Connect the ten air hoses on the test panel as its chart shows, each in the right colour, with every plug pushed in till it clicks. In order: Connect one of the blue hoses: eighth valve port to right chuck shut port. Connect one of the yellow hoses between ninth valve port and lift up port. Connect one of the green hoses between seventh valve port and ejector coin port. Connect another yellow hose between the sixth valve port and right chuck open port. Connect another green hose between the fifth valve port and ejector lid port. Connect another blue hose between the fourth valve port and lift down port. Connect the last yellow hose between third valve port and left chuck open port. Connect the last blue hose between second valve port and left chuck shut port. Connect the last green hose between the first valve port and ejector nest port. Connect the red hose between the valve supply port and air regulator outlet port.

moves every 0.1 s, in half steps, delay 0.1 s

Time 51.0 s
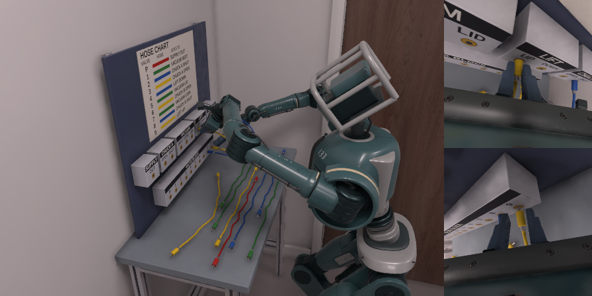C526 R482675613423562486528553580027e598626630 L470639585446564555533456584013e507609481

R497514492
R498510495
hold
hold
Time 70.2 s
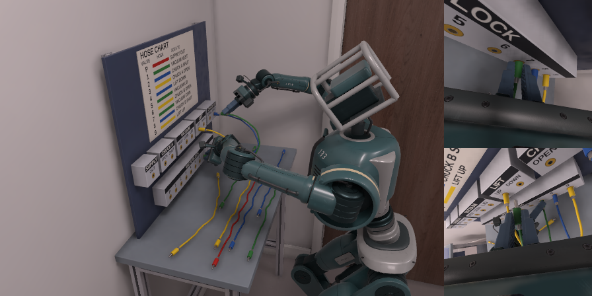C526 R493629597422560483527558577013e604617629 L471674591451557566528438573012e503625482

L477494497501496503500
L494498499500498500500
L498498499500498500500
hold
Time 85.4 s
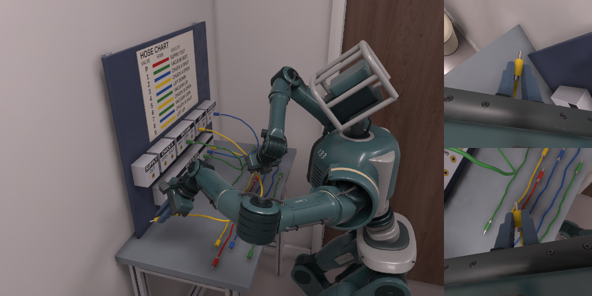C526 R520657534473574562593504536013e555582567 L443664476435575511475465590012e509615403

R507450584499470502500e566480612 L538518608515536506500e482502527
R495450592499468502500e573496622 L539518611513536506500
R484452596499466502500e580512625 L540516612513534506500
R475456596499466502500e583528620 L539516611511532505500
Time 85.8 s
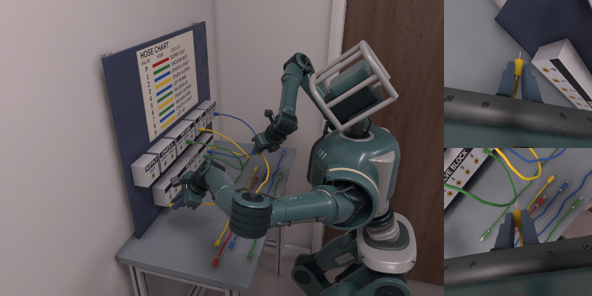C526 R521647552459574553582505557013e571580592 L451668499438570535500456590012e504616411

R471458596501468503500e583546613 L540516612511530505500
R464462596501468503500e576564606 L539514611511526505500
R460468596499468502500e573570591 L538512608509524504500
R455472596499468502500 L538508608507520503500
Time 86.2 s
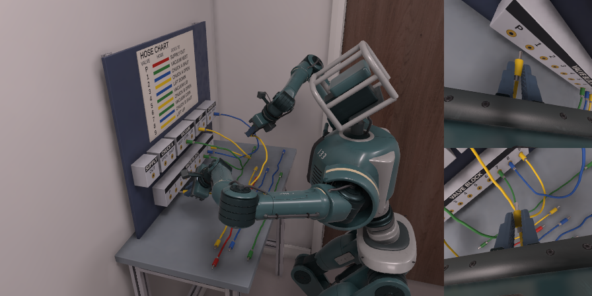C526 R515638573446574540566507575013e588593615 L460671523444565552520449584012e498618424

R452478595499470502500 L536508607505514502500
R450482589501472503500 L534506607504508502500
R450488585501474503500 L534504607
R450498579499476502500 L534502607e497502606
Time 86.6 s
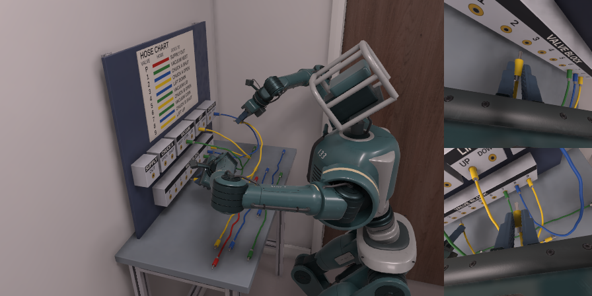C526 R505634593438574527548508587013e598605624 L467672546449562559528447580012e495621444

R452506570499480502500 L532502606e505500607
R455514557499484502500 L530502601e511506599
R457520544501488503500 L530502596e517508595
R461528529501492503500 L524502578
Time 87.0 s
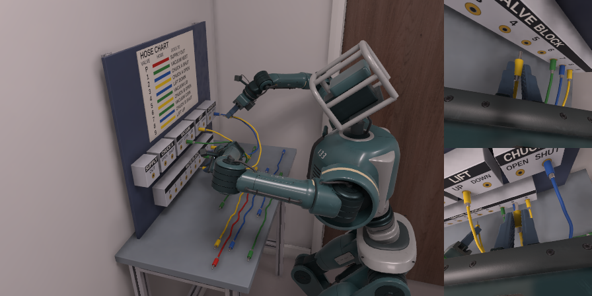C526 R495636607434573518535509593013e598610626 L474673568449562559528447580012e497622466

R468532514 L517500556
R481520505500500500500 L508500526
R494506499 L503500508
R501500498
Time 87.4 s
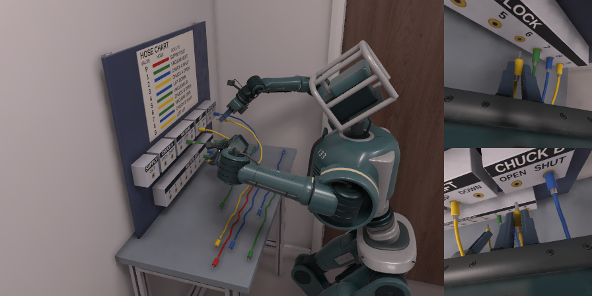C526 R489641610433573517533509594013e596612626 L477673578448562559528447580012e499623473

hold
hold
hold
hold
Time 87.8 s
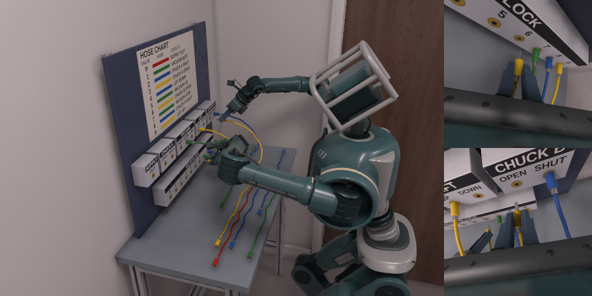C526 R489641610433573517533509594013e596612626 L477673578449562559528447580012e499623473

R492498509 L493500497
R482496516 L486502496
R475496517499500497500e484490493 L481502498
R474498515e482488492 L479502502
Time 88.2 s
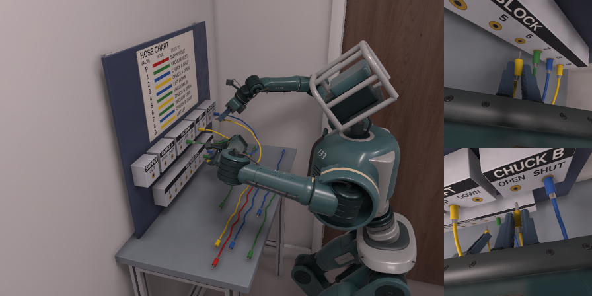C526 R487641612434573517533509594013e594611626 L475673578449562559528447580012e499623473

R475498513 L479500504
R476500509 L480500506
R477500507499500502500 L478500506502500501500
R479498508501500503500 L476498505501500503500
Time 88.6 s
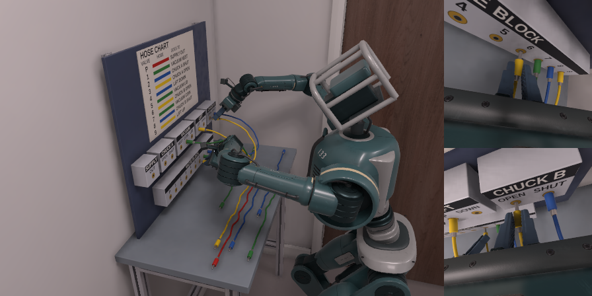C526 R482641615434574516533509594013e590610624 L471674579449562560528447580012e499624473

R476496509501500507500 L469496502500498504500
R478496510503502508500 L462494501503494508500
R477496512504502511500 L461492498
R475494513 L457490499503494508500
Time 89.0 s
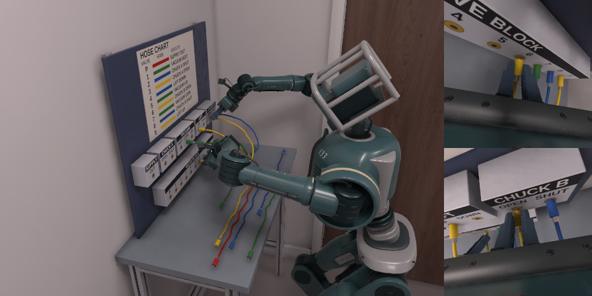C526 R480641615433573517533509594013e588610624 L469674579448561560529447580012e499625474

hold
L469494497
R489496506501500503500 L483496499501496503500
R495498502499500497500 L499500502499500497500
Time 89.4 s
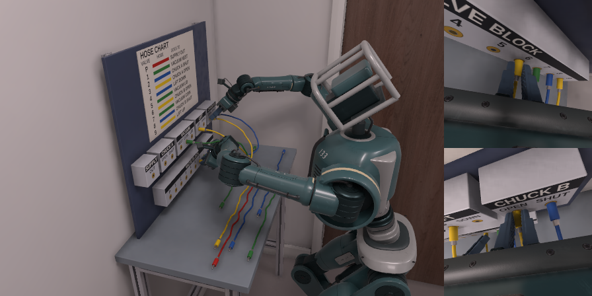C526 R479641616433573517533509594013e588610624 L468673580448561560529447579012e499625474

R496498500 L502500501
hold
hold
R498500499500500500500
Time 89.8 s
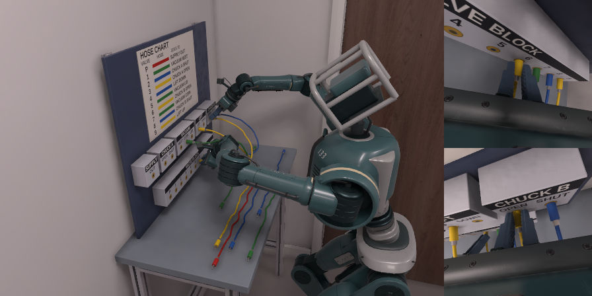C526 R479641616435574516534509594013e588610624 L468673580448561559529447580012e499625474

hold
hold
hold
R500500500
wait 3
R500500500500500500510 L502500501501502498510
hold
L500502500500500500500
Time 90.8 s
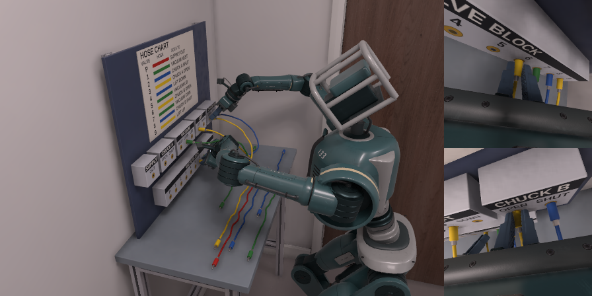C526 R479641616435574516533509594020e588610624 L468673580449561560529447579022e499625474

hold
hold
R502488501 L497490492
R506472501499500502500 L495476482
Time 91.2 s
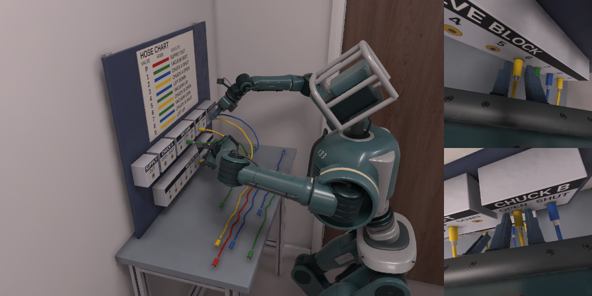C526 R479641616435574516533509594023e588610624 L468673580449561560529447580022e499625473

R517456496 L485480460
R530450491 L476498435
R540456485503502499500 L469510412
R542466479501506498500 L465510401
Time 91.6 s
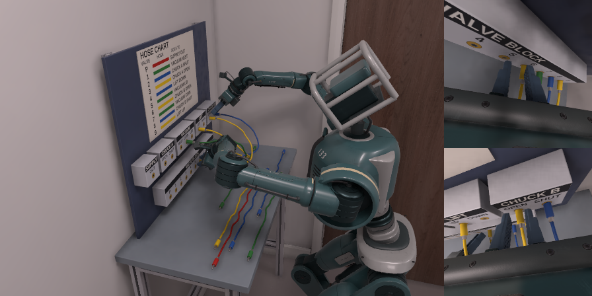C526 R485631614434573517534509594023e592608624 L463671567448561560529447579022e496623461

R543476477500512500500 L463506394498500499500
R544486475500514500500 L464506397
R548496471501518498500 L468506394496496498500e504492406
R547504468501522498500 L476508396495488498508e509488419
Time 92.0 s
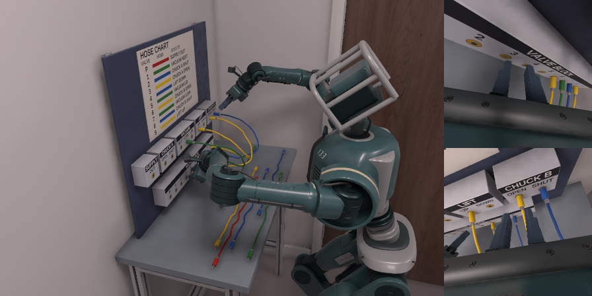C526 R493627609436573522541509591023e596606624 L457673547448562559529447580022e495622440

R548512466501524498500 L484510392490480498500
R548516466501526498500e506480492 L491512396486474496500
R550522465501528498500 L496512395484470497500
R552528462502528496500 L501512398482468496500
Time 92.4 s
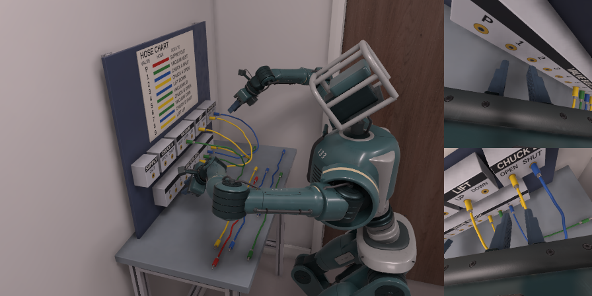C526 R503630602441573534557508581023e598602623 L454675525442567546515453587030e497620426

R551532459500530496500 L504514401482466496500
R551534459499532497500 L509514406481464494500e511484479
R553540460501534498500 L513514410481464494500e510486482
R553542460501534498500 L516514415480464496500e507488488
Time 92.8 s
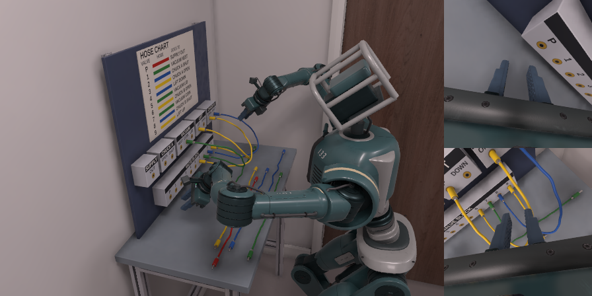C526 R514636593452574547574506566023e594598619 L455678504436573522491464593030e500618420

R552544457499534497500 L519514423482464496500e503490497
R553548458500534496500 L522514429482464496500
R553550460502534496500e452470461 L526512437480464496500
R551550459501534498500e455460448 L528512447480466496500
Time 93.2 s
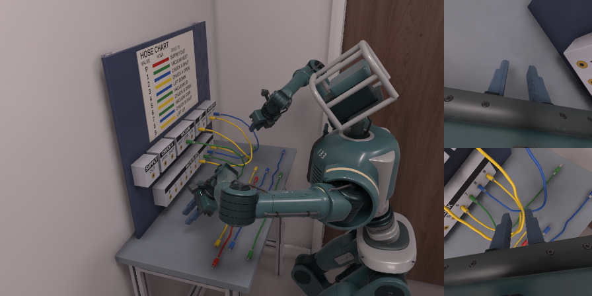C526 R526646584466575558589504546023e584592613 L459681488436576496467477591030e500616420

R552550457501534498500e454460440 L529510458480466496500
R552552457499534497500e446474444 L531510470482464496500
R549554458499534497500 L533510484483466495500
R548552460499532497500 L535510500485468495500
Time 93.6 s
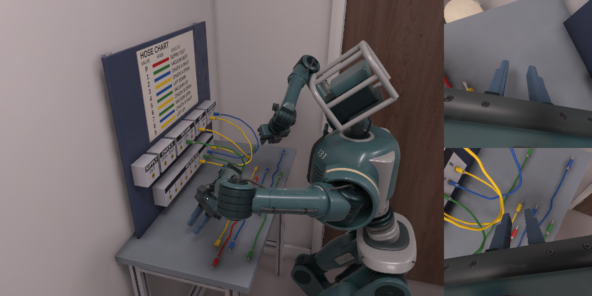C526 R537657575483574565597503523023e573586601 L466683479442576469444490582030e498616428

R547552462501532498500 L535508520486474496500
R545550463501532498500 L535506539488480497500
R541550461499530497500 L535506564492486499500e495492596
R538548464498528499500 L536504588e503482606
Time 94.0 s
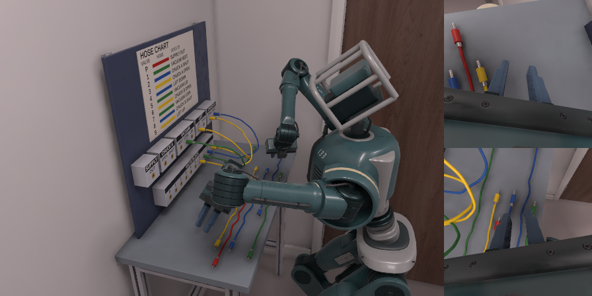C526 R547668566499574568600501499023e560588590 L473685485452574453430500571030e496616445

R537546466500528500500 L536500603e510488611
R533542469501526498500 L534502607e520490614
R529538469499524497500 L534504607e526498610
R523536473498520499500 L534502607e528512600
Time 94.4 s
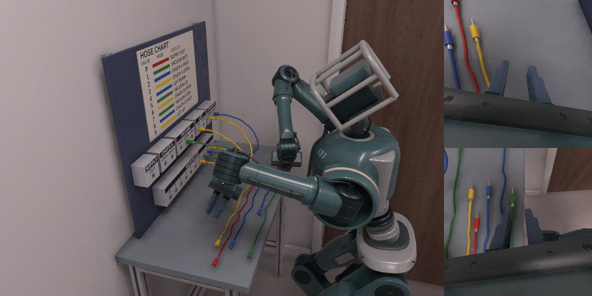C526 R554677559513573567598500480023e551593582 L481685506452573451429500570030e500614469

R517530477500518500500 L531504592e527518582
R511524479501516498500 L521502571
R506514485498510499500 L514502543
R503506493498504499500
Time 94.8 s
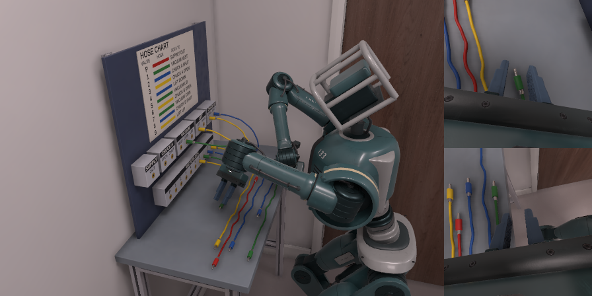C526 R557683554522573565595500467023e546596578 L487685524452573451429500570030e505618483

L501500503
hold
hold
hold
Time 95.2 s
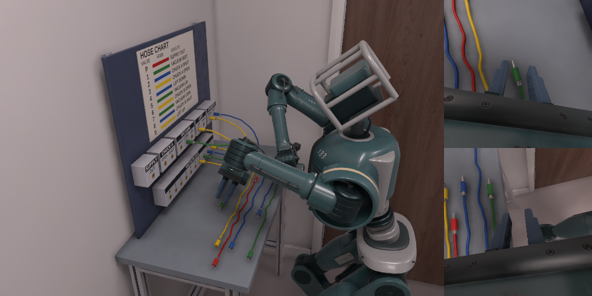C526 R558683554523573564594499467023e546597578 L487686525452573451429500570030e505618483

L498500499
hold
L498500499
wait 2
L497514503500514500506
L496528505501528498500
L498534504501522498500
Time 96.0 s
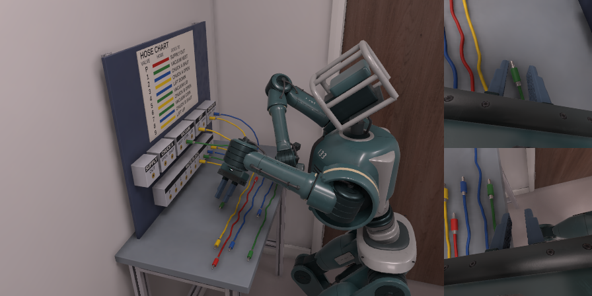C526 R558683554523573564594500467023e546597578 L486688525449573455434500575035e504618482

L499532502500510500500
L502522501
hold
L500502500500500500464
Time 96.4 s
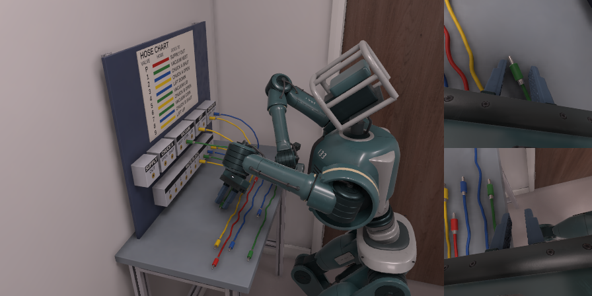C526 R558683554523573564594500467023e546597578 L486693525446573459440500580036e504620482

hold
hold
hold
hold
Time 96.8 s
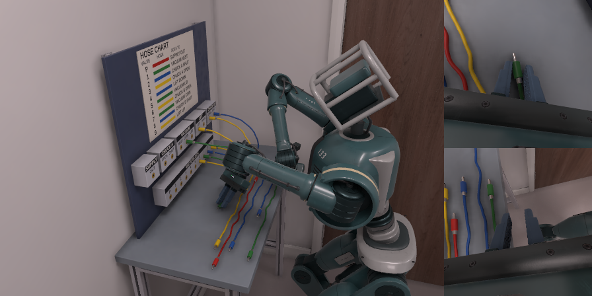C526 R558683554523573564594500467023e546597578 L486693526445573459440500580013e504620482

L500502500
L499500497
L496488485501494498500
L490476467501488498500
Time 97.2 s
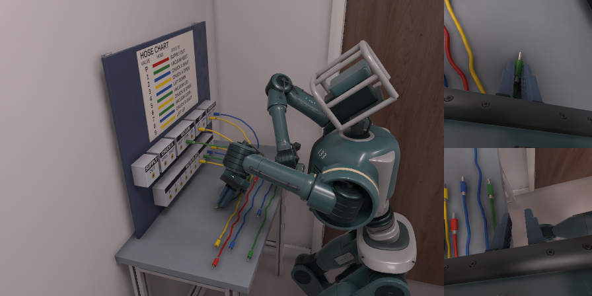C526 R558683554523573564594499467023e546597578 L486693525446573459440500580012e504619481

L481476439500484500500
L473488416499482502500
L467496402499482502500
L466498400500484500500
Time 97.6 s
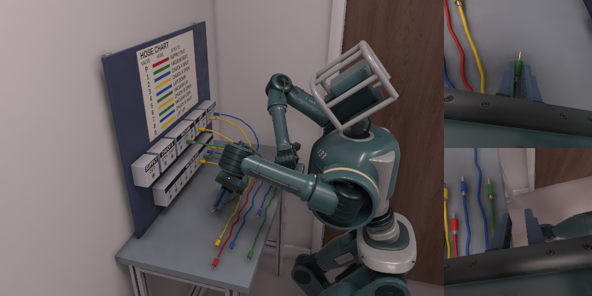C526 R558683554523573564594499467023e546597578 L481689511451573453431500572012e499616468

L466498400500484500500
L464498399498482499500
L465500401498482499500
R493500497 L466498400500484500500
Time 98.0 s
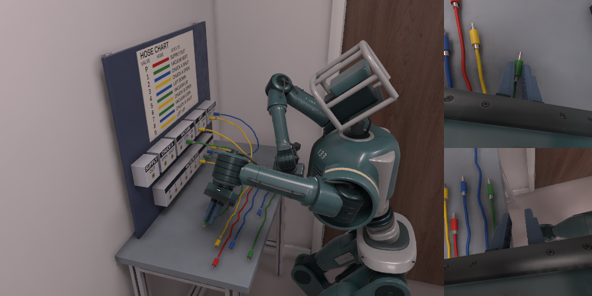C526 R558683554523573564594500467023e546597578 L474689490457573447422500563012e496614450

R464504478 L467498400500484500500
R432508455 L467498402500484500500
R412510446 L463500401498484499500
R405512447e473526447 L466500400497484501500e515496432
